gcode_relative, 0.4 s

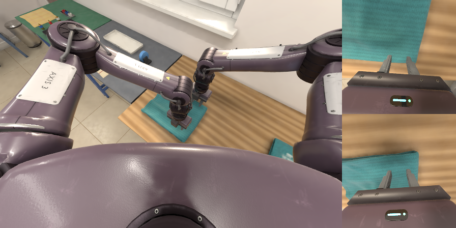R 483 -136 86, -3 -3 -100, -58 -82 4, 41. L 333 -30 87, -3 -3 -100, -58 -82 4, 41. Base. Camera 118 1 667, 44 2 -90, 4 -100 0

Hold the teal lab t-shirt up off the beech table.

T1 G91 G1 X-18.2 Y-37.6 Z-5.8 A-0.7 B0.4 C0.0 S43.8
T2 G91 G1 X-29.3 Y-30.7 Z-6.2 A-0.6 B0.4 C0.1 S43.9
